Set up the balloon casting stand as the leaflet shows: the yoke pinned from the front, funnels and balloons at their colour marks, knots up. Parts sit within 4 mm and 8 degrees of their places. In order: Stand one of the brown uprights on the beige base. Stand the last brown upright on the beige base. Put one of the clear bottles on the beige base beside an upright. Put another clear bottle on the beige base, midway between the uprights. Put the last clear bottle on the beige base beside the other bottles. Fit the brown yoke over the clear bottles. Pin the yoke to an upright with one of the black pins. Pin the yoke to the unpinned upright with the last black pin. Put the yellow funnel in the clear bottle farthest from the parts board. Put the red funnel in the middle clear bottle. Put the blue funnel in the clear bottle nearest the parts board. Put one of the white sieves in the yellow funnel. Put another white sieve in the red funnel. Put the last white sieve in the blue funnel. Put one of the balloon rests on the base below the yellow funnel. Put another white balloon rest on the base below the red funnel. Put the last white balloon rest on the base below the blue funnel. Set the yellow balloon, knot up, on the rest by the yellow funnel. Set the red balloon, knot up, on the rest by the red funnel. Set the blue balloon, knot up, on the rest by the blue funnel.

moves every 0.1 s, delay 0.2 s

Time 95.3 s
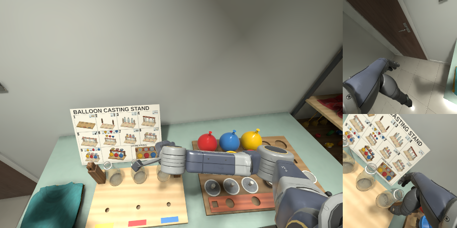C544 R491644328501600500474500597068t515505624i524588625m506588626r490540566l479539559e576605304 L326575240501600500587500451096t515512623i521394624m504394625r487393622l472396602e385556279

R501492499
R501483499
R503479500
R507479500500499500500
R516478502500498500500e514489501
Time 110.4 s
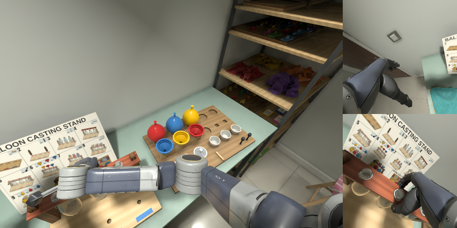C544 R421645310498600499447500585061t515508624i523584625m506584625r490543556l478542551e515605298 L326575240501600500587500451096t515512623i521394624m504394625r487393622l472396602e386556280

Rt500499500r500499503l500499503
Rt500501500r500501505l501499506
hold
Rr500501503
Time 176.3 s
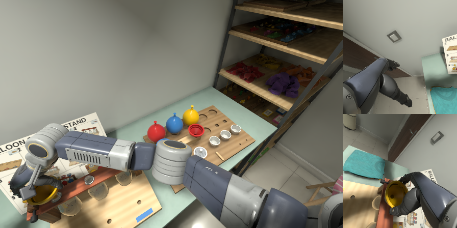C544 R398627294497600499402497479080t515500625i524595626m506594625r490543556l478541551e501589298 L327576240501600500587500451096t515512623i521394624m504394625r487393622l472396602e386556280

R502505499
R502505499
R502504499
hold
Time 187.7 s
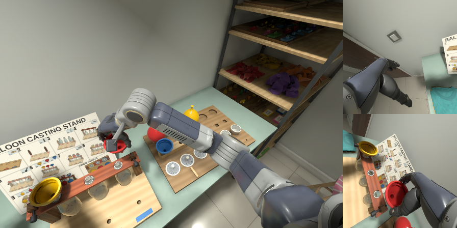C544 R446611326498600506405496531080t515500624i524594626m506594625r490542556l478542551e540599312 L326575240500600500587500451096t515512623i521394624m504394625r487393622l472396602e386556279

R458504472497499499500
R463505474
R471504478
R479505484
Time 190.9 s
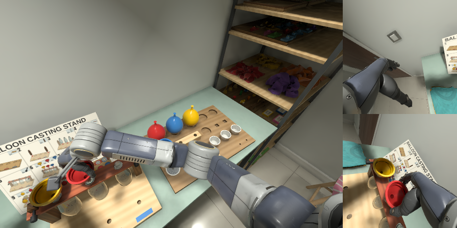C544 R422626309498600499405499531080t515500624i524594626m506594625r490542556l478542551e522601306 L326575240501600500587500451096t515512623i521394624m504394625r487393622l472396602e386556280

R501505499
R502505499
R502504499
R501502499
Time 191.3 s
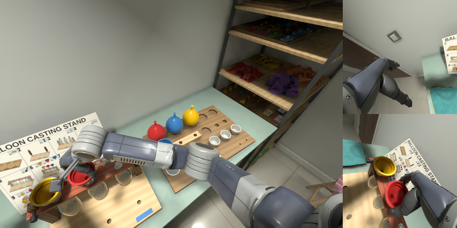C544 R422629309498600499405499531080t515500624i524594626m506594625r490542556l478542551e523602305 L326575240501600500587500451096t515512623i521394624m504394625r487393622l472396602e386556280

hold
Rt502516501i498492501r500501500
hold
Rt501511501i499494501m500495500
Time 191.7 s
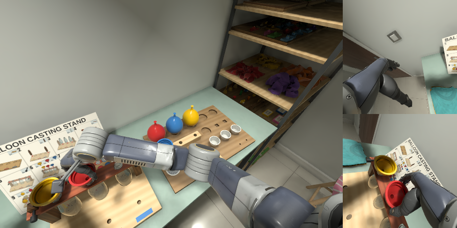C544 R422630309498600499405499531080t515500624i524594626m506594625r490543556l478542551e523603305 L326575240500600500587500451096t515512623i521394624m504394625r487393622l472396602e386556280

Rt500503500i500498500m500498500r500499500
Rt499499500i501501500m500501500
Rt499498500i501502500m500503500
Rt499497500i500503500m500504500
Rt500496500i500504500m500505500
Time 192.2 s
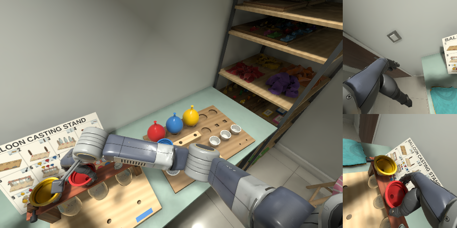C544 R422630309498600499405499531083t515498624i524596626m506595625r490542556l478542551e523603305 L326575240501600500587500451096t515512623i521394624m504394625r487393622l472396602e386556280

Rt500491499i500505500m500509500r500498503l500500503
Ri500505500r500499506l500499504
Ri500505499m500505500r500499505l501498506
hold
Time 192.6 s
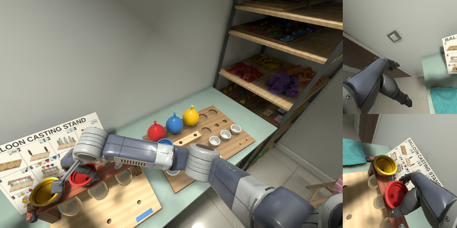C544 R422630309498600499405499531096t515490624i524602625m506603626r490541558l478542553e523603305 L326575240501600500587500451096t515512623i521394624m504394625r487393622l472396602e386556280

Rr500500502l500500502
Rr500500502l500500502
Rr500500502
Rr500500502
Rr500500502l500499501
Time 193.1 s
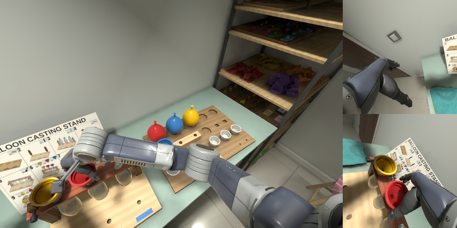C544 R422630309498600499405499531096t515488623i524606624m506606626r490540564l479540559e523603305 L326575240501600500587500451096t515512623i521394624m504394625r487393622l472396602e386556280

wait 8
R502498499
R502495499
R501489500
R503484501
R509483505
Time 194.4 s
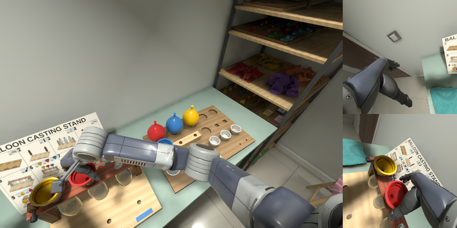C544 R422629309499600499405499531096t515488623i524606624m506606626r490540566l478539560e522602305 L326575240501600500587500451096t515512623i521394624m504394625r487393622l472396602e386556280

R517484512
R526484521e519496511
R534486527
R539490531
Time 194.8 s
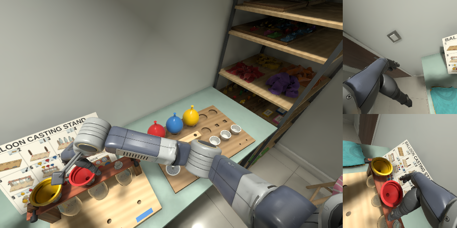C544 R427622313498600499405499531096t515488623i524606624m506606626r490540566l478539560e527600309 L326575240501600500587500451096t515512623i521394624m504394625r487393622l472396602e386556280

R541495531500501500500
R542501530
R542509528500500499500
R541516526e531510496
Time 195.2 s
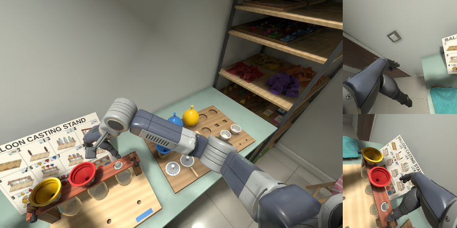C544 R443618327498600499405498531096t515488623i524606624m506606626r490540566l478539560e541603310 L326575240501600500587500451096t515512623i521394624m504394625r487393622l472396602e386556279

R540522525
R539525524501501499500
R539527522
R539527522
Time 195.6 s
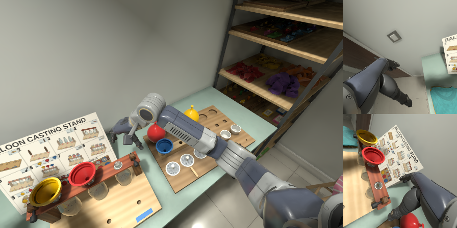C544 R461627339499600499405499531096t515488623i524606624m506606626r490540566l478539560e554609306 L326575240501600500587500451096t515512623i521394624m504394625r487393622l472396602e385556279

R538527522
R537527522
R535526521
R530522517e513503493
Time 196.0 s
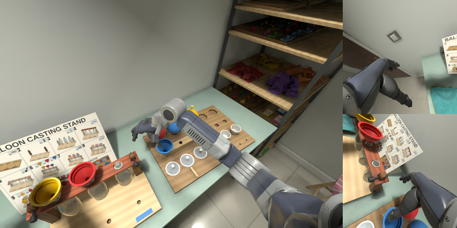C544 R477639349499600500405499532096t515488623i524606624m506606626r490540566l478539560e563615300 L326575240501600500587500451096t515512623i521394624m504394625r487393622l472396602e385556279

R523517513500501499500
R517513508
R512510505
R506508502
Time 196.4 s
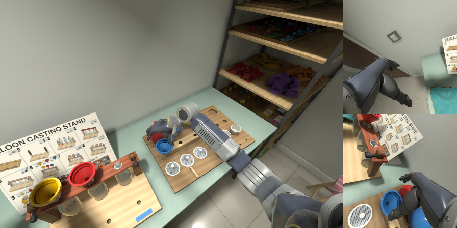C544 R489648356500600500406500533096t515488623i524606624m506606626r490540566l478539560e567616297 L326575240501600500587500451096t515512623i521394624m504394625r487393622l472396602e385556279

R503507501
R502505500
R501503499
hold
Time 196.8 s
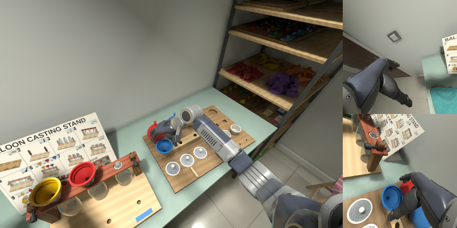C544 R491652357500600500406500533096t515488623i524606624m506606626r490540566l478539560e567617296 L326575240501600500587500451096t515512623i521394624m504394625r487393622l472396602e385556279

hold
hold
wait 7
R501508499
R501516500
